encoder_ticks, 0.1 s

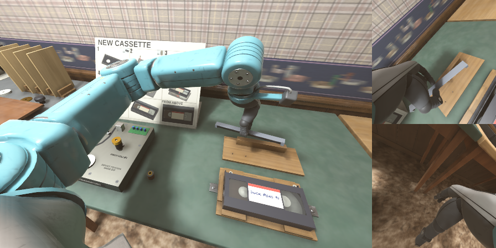R joints -33 39 29 143 40 -72 17, 300 -366 602, -28 0 -96, 96 0 -28, 96, tips 15 -12 123, 21 106 124, 4 106 125. L joints 106 42 -72 113 68 -94 82, 581 152 831, -17 -18 -97, -96 -21 20, 5, tips 17 -33 106, 18 -60 108, 6 -45 63. Torso joints 84. Base. Head 44 41. Camera 240 59 1138, 54 52 -66, 70 -72 0
1667,2491,2381,3680,2504,1228,2240,96,15,-12,123,21,106,124,4,106,125,3259,2525,1231,3329,2821,974,2982,5,17,-33,106,18,-60,108,6,-45,63,84,0,0,2048,2552,2519

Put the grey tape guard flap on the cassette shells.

1667,2491,2383,3681,2506,1227,2240,96,15,-12,123,21,106,124,4,106,125,3296,2485,1245,3352,2898,925,3065,0,18,-37,104,18,-56,106,7,-45,63,83,0,0,2048,2551,2519
